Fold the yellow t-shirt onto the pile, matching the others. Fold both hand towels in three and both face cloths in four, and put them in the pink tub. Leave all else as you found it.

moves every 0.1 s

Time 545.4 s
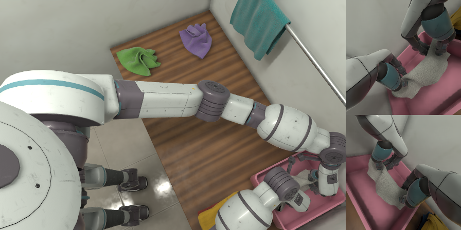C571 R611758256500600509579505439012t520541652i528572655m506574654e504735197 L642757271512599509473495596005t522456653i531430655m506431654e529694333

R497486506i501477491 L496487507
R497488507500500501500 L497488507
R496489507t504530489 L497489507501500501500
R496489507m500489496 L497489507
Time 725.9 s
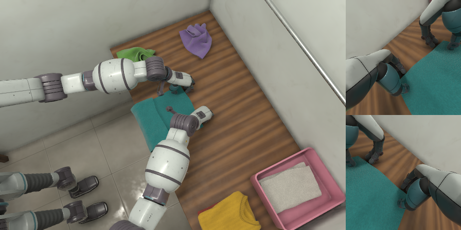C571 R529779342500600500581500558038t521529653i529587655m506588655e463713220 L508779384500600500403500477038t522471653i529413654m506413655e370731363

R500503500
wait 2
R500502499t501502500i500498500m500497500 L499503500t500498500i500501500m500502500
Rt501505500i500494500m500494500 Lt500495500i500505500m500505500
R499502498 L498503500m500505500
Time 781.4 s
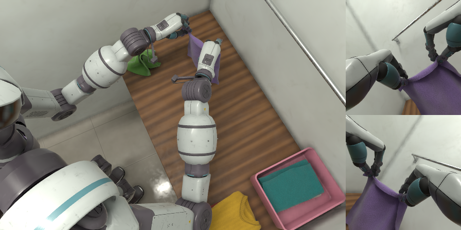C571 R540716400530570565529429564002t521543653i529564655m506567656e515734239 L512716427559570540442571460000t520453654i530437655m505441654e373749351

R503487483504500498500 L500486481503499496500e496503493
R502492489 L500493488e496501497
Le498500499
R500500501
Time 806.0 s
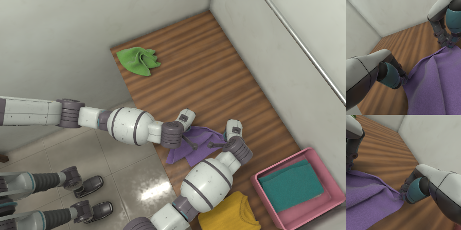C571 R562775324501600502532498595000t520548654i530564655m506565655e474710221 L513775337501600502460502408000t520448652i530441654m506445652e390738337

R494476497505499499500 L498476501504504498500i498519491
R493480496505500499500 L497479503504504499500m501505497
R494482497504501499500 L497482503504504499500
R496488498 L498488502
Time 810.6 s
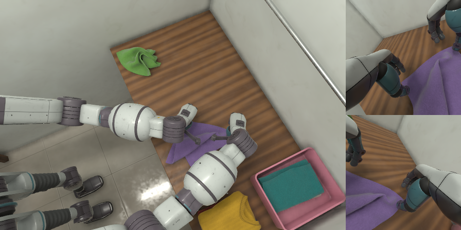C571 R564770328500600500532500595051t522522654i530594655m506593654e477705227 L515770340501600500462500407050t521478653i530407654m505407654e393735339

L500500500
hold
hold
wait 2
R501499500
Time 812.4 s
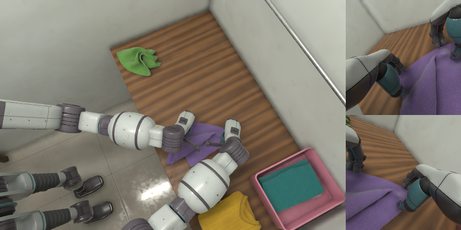C571 R559778325496600504539497592051t522522654i530594655m506593654e473712220 L514778334506600500471502404050t521478653i530407654m505407654e391738333

R499508500 L500507500
L500505500
R500502500 L500502500
hold
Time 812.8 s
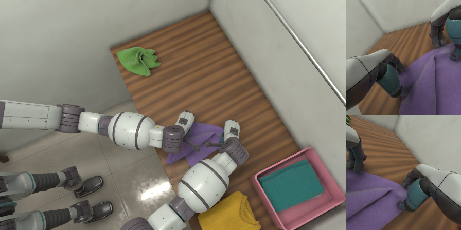C571 R559779325496600504539497592050t522523653i530594655m506593654e472712221 L514779334506600500471502404050t521478653i530407654m505407654e391738332

Lt500499500
Rt500503500i500497500m500499500 L500502500t500498500i500501500m501501500
R500501499t500506500i500494500m500495500 L500502499t500495500i500504500m501504500
R499501498i500494500 L500502498
R499502498501499500500t500506500i500494500m500495500 L499502497500501500500i500504500m500504500
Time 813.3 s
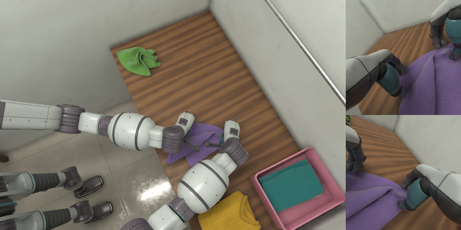C571 R558779324496600504539498592042t522526654i530589655m506589654e472712220 L514779334506600500471502404045t521475653i530410654m506409654e391739332

R499502498t500505500i500494500m500495500 L499502497t500496500i500504500m500504500
R499502497501499500500t500505500i500494500m500495500 L499502498501501500500t500496500i500504500m500504500
R499502497t500505500i500493500m500495500 L500502497i500504500m500504500
R499502497500499500500t500506499i500493499m500495500 L500502497500501500500t500496500i500504500m500504500
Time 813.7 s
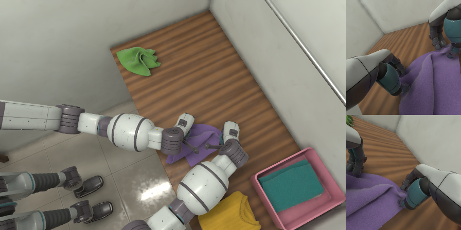C571 R558779323496600505537497593031t521531654i530581655m506584654e472713219 L514779333506600500470502405036t521470653i530415654m506414654e390739332

R499502497t500506499i500493499m500495500 L499502497500501500500i500504500m500504500
R500501497501499500500i500494500m500495500 L499502498t500497500i500504500m500504500e498500504
R500501497t500504500m500495500 L499502497501501500500t500497500i500504500m500504500
R500501497501499499500i500496500m500495500 Lt500497500i500504500m500504500
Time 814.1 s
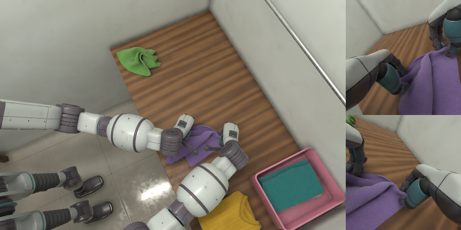C571 R557779322496600505536496593018t521537653i530574655m506577654e472714217 L513779331506600501468503405025t521465653i530420654m506419654e390739333

R500501497t500503500i500494499m500495500 L499502497501501500500t500497500i500504500m500504500
R499501497501499500500t500504500i500494500m500495500 L499502497t500497500i500504500m500504500
R499501497m500495500 L499502497500501500500t500497500i500504500m500504500
R500501497501499500500t500503500i500495500m500495500 L499502497500501500500t500497500i500505500m500504500
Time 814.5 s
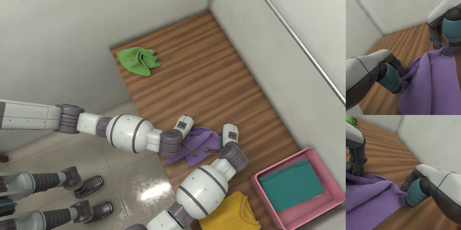C571 R557779321497600506535495594008t521541653i530568655m506571654e471714216 L513779330506600501468503405017t522462653i530424655m506424654e390739332

R500501497t500503500i500494499m500495500 L499502497i500505500m500504500
R499502497t500504500i500494499m500495500 L499502497500501500500t500498501i500505500m499504501
R499502497500499500500i500494499m500495500 L500502497t499498501i500505500m499504501
R499502497t500505500i500498500m500495500 L500502497500501500500t499497501i500506500m500504501
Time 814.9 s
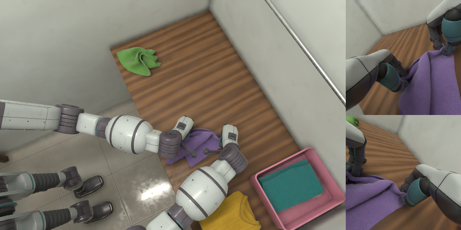C571 R556779320497600507534495594003t522542654i530565656m506566655e471715215 L513779329506600501466503406008t522458653i530429655m505429655e389740332

Rt500501500m500494500 L499502497500501500500t499496500i500506500m500506500
R500502498500499500500t501513496i500490496m500496497 L499502498500502500500t500494500i500507500m500506500
Rt502526491i499481492m500492495 L500503499t500494500i500508499m500507500
Rt503536486i498475489m501489494 Lt500497499i500506498m500502499
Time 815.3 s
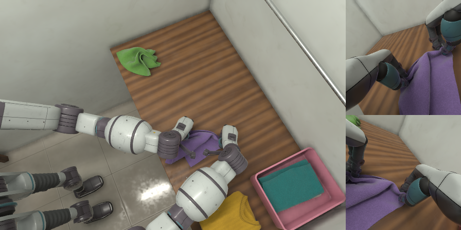C571 R556779319497600507533495594001t522543654i530565655m506564654e471715214 L513779329507600501465504407003t522456654i530433656m505433656e388740332

R501502500 Lt501484495i499513495m501507497
Rt503534486 Lt502471490i498520492m501511495
Rm501489494 Lt503462485i498524489m501513494
Rt503535486i497476489
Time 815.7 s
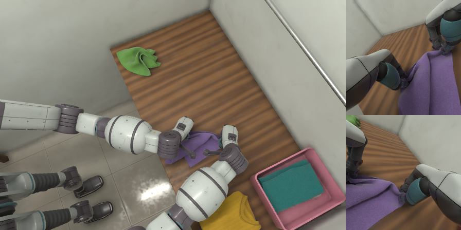C571 R556779319497600507533495594000t523543654i531564655m506563655e471715214 L513779328507600501465503407000t521457654i528436655m506437654e389740332

hold
hold
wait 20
R500493498500499500500 L499493501501501500500
R500483497501498499500e504496489 L497483502503503500500
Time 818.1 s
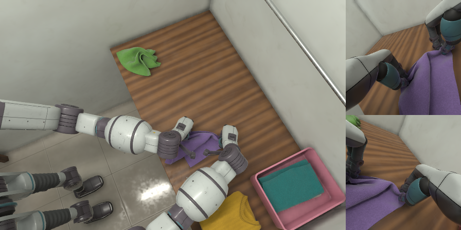C571 R556778319497600506532495595000t523543654i530564655m507563655e471715213 L512778328506600501464504407000t522455654i530435656m505437654e388740333

R500476496502499499500 L497476502503504500500
R499476495502499499500 L496476502503504500500
R498479494502499499500 L496478502503504500500
R498479495502500499500 L497479502503504499500
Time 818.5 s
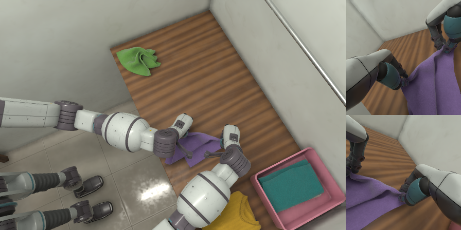C571 R556769317499600509531492595000t523543654i530564655m507563655e472714207 L511769330507600505460508409000t522455654i530435656m505437654e388739336

R498480495503501499500 L497480502503505499500e499496513
R497481494503501499500 L496482503503505500500
R495482493503502498500 L497482503504506500500
R495482493503503498500 L497482502504507499500
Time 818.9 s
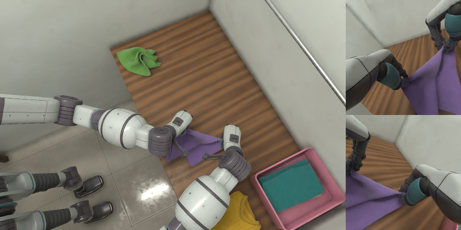C571 R555760315501599513532488594000t523543654i530564655m507563655e471714201 L510761331509599509453512412000t523455654i530435656m505437654e387738341

R494483492504503498500 L497482503504507499500
R494481492504503498500 L497482504504508499500
R493483491504504498500 L497482504504508498500
R493483492505504498500 L496483504504509498500e493495519
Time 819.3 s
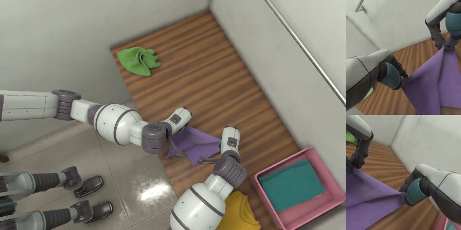C571 R552751312506598518536481591000t522543654i530564655m507563655e468716193 L509752333513598515443520420000t523455654i530434656m505437654e385736347

R492483491505505498500 L496483503504509498500e493495520
R491483491505505497500 L496483504504509497500e492495519
R490484490504505497500 L496484504504509497500e491495518
R490484490504506498500 L497483503504509497500
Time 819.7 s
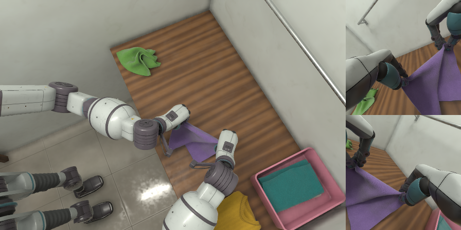C571 R549745308511597524541474587000t522543654i530564655m507563655e464719185 L508745334518597519435526428000t523455654i530434656m505438654e382734355

R490483491504506498500 L496484503504509497500
R489485491504506498500 L496485503503509497500
R489484490505506497500 L496484503503509496500
R488484490505506497500 L497483503503509495500
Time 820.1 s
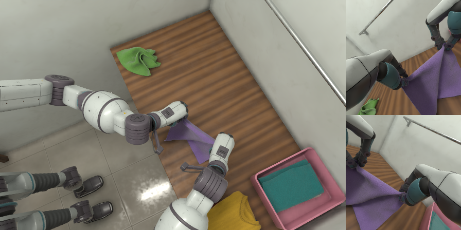C571 R545737305517594528548467581000t522544654i530564655m507563655e458722178 L507738335525594521428533439000t523454654i530434656m505438654e378732362

R488485491505506497500 L496485502503509495500t502465485
R488485491505506497500 L496485502503509495500
R487486491504506497500 L496486502503509495500e488492519
R486486491504506497500 L496487502503508496500e488491519
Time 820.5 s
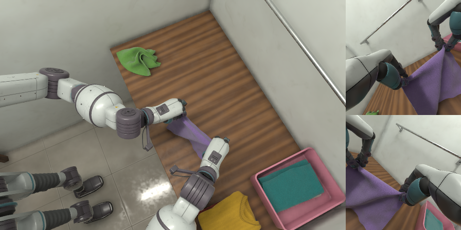C571 R540730300525591534554458573000t522544654i530564656m507564655e451726173 L505730336536591522423542452000t524454654i531434656m505438654e372730370

R486487491504506497500 L496487501502508496500e488492517
R486488491503507497500 L496487501502508496500
R486489492503507497500 L495489500501508497500
R485489493502506498500 L495489500501508497500
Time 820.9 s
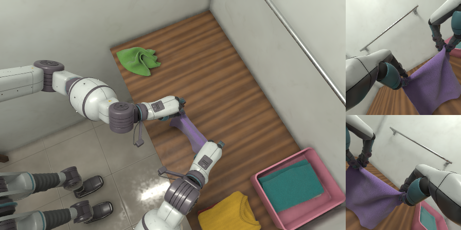C571 R534724297532588536558452565000t522544654i530565656m507564655e443731172 L504725336543588521420548463000t524454654i531434656m505438654e368726376

R485490492501506498500m500488494 L494489500501507497500
R485490492501506499500 L493491499500507498500
R483492492501506500500t504534486 L492492498500507499500
R482492492500506500500 L491492497500506500500
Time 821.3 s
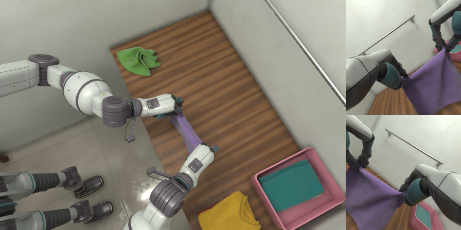C571 R527720293536586535563450559000t521544654i530565656m505563655e436736172 L501720335547586517418550471000t524454654i531433656m505438654e363724381

R479493490499506500500 L488492496500505500500
R477493490499505500500 L485493494500506500500
R475494489500505500500 L483494493500506500500e487492513
R476494489500505500500 L483495493499505500500
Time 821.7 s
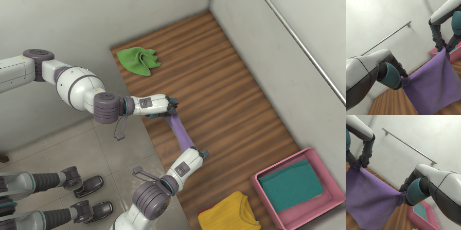C571 R518717289539586532568450554000t521544654i530564656m505563655e428740172 L496717333549586513417551478000t524454654i531433656m505438654e359721386

R485496493 L489497496
R495499498
hold
R501501500
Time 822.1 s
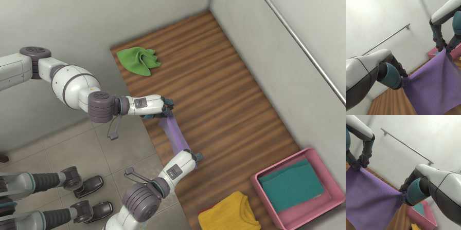C571 R514716287540586531569450552000t521544654i530564655m505563655e425741171 L493716332549586511416550480000t524454654i531433656m505438654e357720387

L500500500
hold
L499499500
R499500500
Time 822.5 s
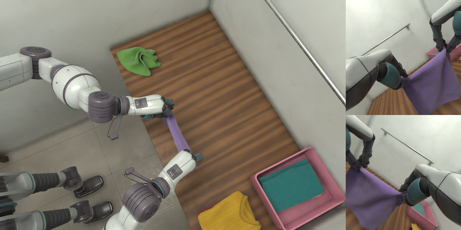C571 R514716287540587531569450552000t521544654i530564655m505563655e425741171 L493716332549586511416550480000t524454654i531433656m505438654e357720387

hold
hold
hold
hold
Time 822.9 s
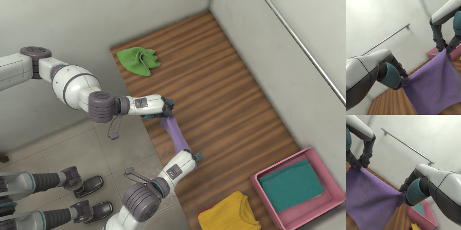C571 R514716287540587531569450552000t521544654i530564655m505563655e425741171 L493716332549586511416550480000t524454654i531433656m505438654e357720387

hold
hold
hold
hold
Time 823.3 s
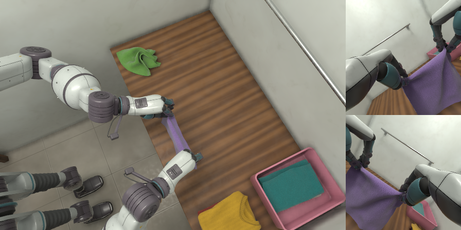C571 R514716287540587531569450552000t521544654i530564655m505563655e425741171 L493716332549586511416550480000t524454654i531433656m505438654e357720387

hold
hold
hold
hold
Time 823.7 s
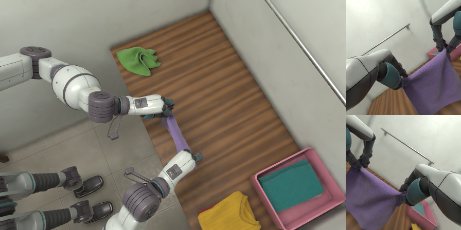C571 R514716287540587531569450552000t521544654i530564655m505563655e425741171 L493716332549586511416550480000t524454654i531433656m505438654e357720387

hold
hold
hold
hold
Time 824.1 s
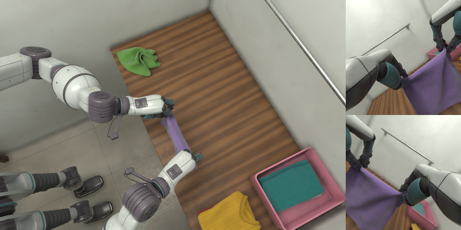C571 R514716287540587531569450552000t521544654i530564655m505563655e425741171 L493716332549586511416550480000t524454654i531433656m505438654e357720387

hold
hold
hold
hold
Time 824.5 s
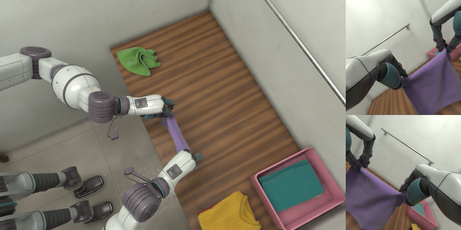C571 R514716287540587531569450552000t521544654i530564655m505563655e425741171 L493716332549586511416550480000t524454654i531433656m505438654e357720387

hold
hold
hold
hold
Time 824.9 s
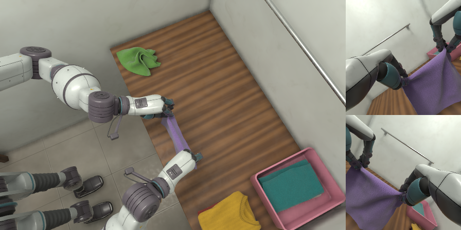C571 R514716287540587531569450552000t521544654i530564655m505563655e425741171 L493716332549586511416550480000t524454654i531433656m505438654e357720387

hold
hold
hold
hold
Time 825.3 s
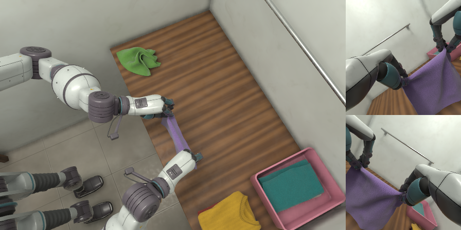C571 R514716287540587531569450552000t521544654i530564655m505563655e425741171 L493716332549586511416550480000t524454654i531433656m505438654e357720387

hold
hold
R500505500498500502500 L500504500500501503500
R501509501497500504500 L501509501499501505500
R502511501496500505500 L502512501499500506500
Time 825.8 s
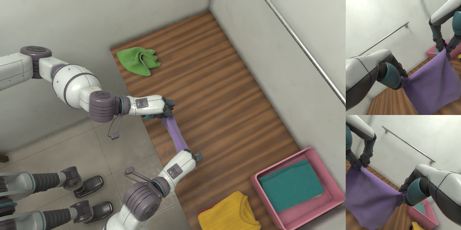C571 R514718287537588529570453554000t521544654i530564655m505562655e426741172 L493718332546588510414547480000t524454654i531433656m505438654e357720387

R503512501496500505500 L503512501499500506500
R504511502496500505500 L504511502499500506500
R506511503496500505500 L506510503498500507500
R509510505496500505500 L509510504498500507500
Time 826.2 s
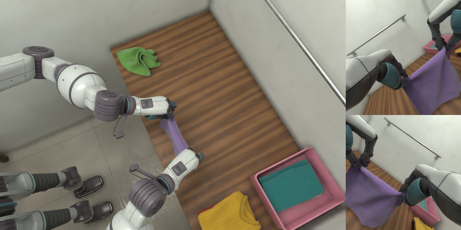C571 R515723288531592523573461556000t521544654i530564655m505562655e429740174 L494723332538592509410539479000t524454654i531434656m505438654e361719387

R511512505496500506500 L511511505499500507500
R512512506496500506500 L512513506499500507500e514494501
R513513506496500506500 L513514506498500507500
R514515507496500505500 L515515507498500507500
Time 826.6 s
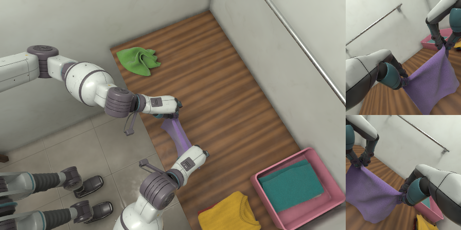C571 R520728290523596518576471558000t521544654i530564655m505562654e435738179 L499729335528596507407529478000t524454654i531434656m505438654e366717387

R516517508496500505500 L517517507499500506500
R518517508496500505500t504535486 L518517508499500506500
R519517509496500505500 L519517509499501505500
R519517509497500504500 L519517509499500505500
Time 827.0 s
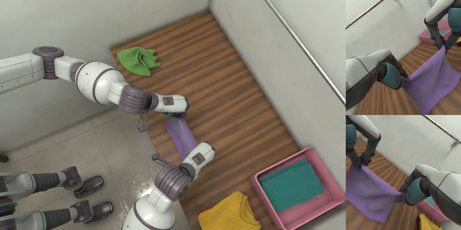C571 R527736293516598512578480559000t521544654i530564655m505562654e441736184 L506736338520598505405520478000t524454654i531434656m505439654e373717385

R518517509497500503500 L517518509499500504500
R517516508498500503500 L517516508499500504500
R517514508498500502500 L517514508499500503500e513496498
R516514507498500502500 L516514508499500503500
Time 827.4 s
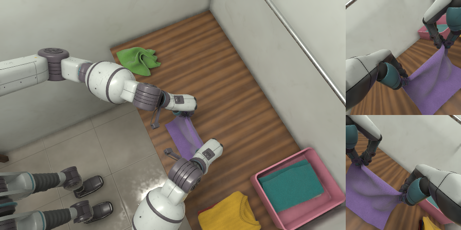C571 R534743297511599508579486560000t521544654i530564655m505562654e446735190 L513743341513599503404514477000t524455654i531434656m505439654e379716383

R516515507498500502500 L516515508500500503500
R516513507498501502500 L516513507500500502500
R515513507499501502500 L515513507500500502500
R515512507499500501500 L514512507
